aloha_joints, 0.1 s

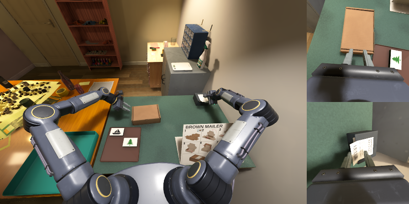R joints 46 54 21 59 -24 31 -115, 636 -548 104, 54 -4 -84, 84 -6 54, 37. L joints 29 58 39 75 -17 56 -85, 574 134 144, 1 -61 -79, -100 -1 0, 30. Torso joints 519. Base. Head -6 48. Camera 52 -9 781, 66 -7 -74, -10 -99 0
[0.504, 1.004, 0.679, 1.316, -0.302, 0.982, -1.482, 0.28, 0.801, 0.942, 0.373, 1.034, -0.413, 0.536, -2.000, 0.34, 0.519, 0.000, 0.000, 0.000, -0.104, 0.837]

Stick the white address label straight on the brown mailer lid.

[0.504, 1.004, 0.679, 1.316, -0.302, 0.982, -1.482, 0.28, 0.802, 0.943, 0.374, 1.030, -0.412, 0.539, -2.002, 0.31, 0.519, 0.000, 0.000, 0.000, -0.101, 0.837]
